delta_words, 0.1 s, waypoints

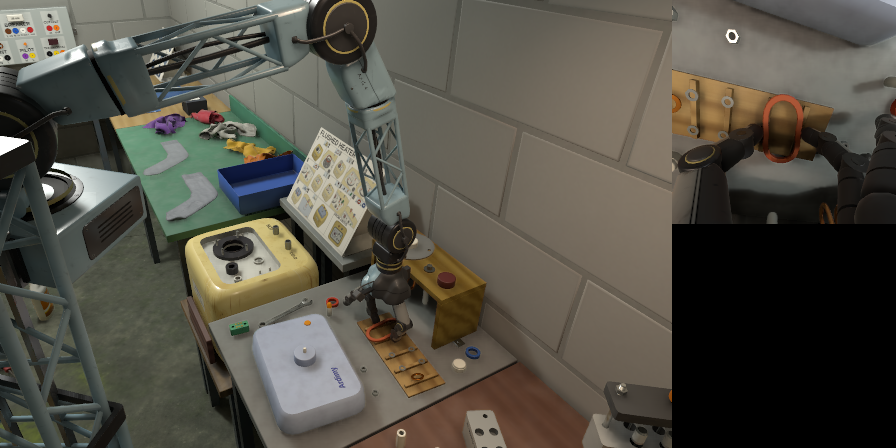R 125 847 915, 0 100 0, -57 0 82, 51, tips 0 -41 176, 30 118 162, 0 34 178, -30 115 165. Camera 878, 0 52 85, 100 0 0

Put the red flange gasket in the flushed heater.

R right 1 up 1 away 1 ccw 1 close 2t500501500i500501499m500499500r500507495
